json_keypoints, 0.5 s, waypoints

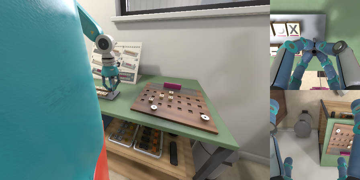R 450 -108 410, -1 0 -100, 0 100 0, 126, tips 0 -73 123, 72 0 123, 0 72 123, -72 0 123. L 231 508 56, 0 0 -100, 100 -6 0, 11, tips 0 10 123, 12 0 123, 0 -14 122, -12 0 123. Base. Head 60 30. Camera 122 78 290, 43 75 -50, 87 -50 0
{"right": {"points": [450.6, -107.9, 529.9, 450.0, -180.8, 409.8, 450.0, -34.7, 410.0], "thumb": [0.0, -72.6, 123.2], "index": [72.4, 0.0, 123.3], "middle": [0.0, 72.4, 123.3], "ring": [-72.4, 0.0, 123.3]}, "left": {"points": [230.2, 508.2, 176.1, 246.1, 507.1, 56.1, 215.4, 509.0, 56.0], "thumb": [0.0, 10.2, 122.7], "index": [12.0, 0.0, 122.8], "middle": [0.0, -14.0, 122.4], "ring": [-12.1, 0.0, 122.7]}, "base": [0.0, 0.0, 0.000], "head": [1.046, 0.524]}

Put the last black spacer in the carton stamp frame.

{"left": {"points": [230.7, 508.6, 163.5, 241.2, 508.0, 43.6, 221.3, 509.2, 43.5], "thumb": [0.0, -5.5, 113.0], "index": [-10.5, 0.0, 107.7], "middle": [0.0, 8.4, 108.6], "ring": [10.4, 0.0, 107.5]}, "base": [0.1, 0.1, 0.000]}
